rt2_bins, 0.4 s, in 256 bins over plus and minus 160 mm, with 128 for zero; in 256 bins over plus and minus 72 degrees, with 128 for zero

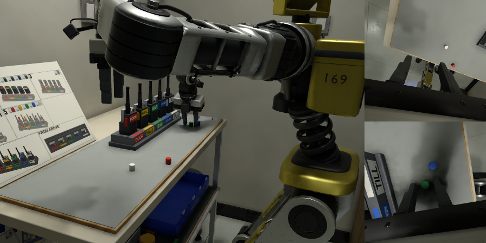R 448 -206 830, 6 -33 -94, -98 -18 0, 34. L 350 336 1039, 0 0 -100, 33 -94 0, 54. Base. Camera -120 833 1180, 48 -83 -28, -86 -51 4

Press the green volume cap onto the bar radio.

0 129 130 133 128 128 133 255 128 128 128 128 128 128 129 128 128 128
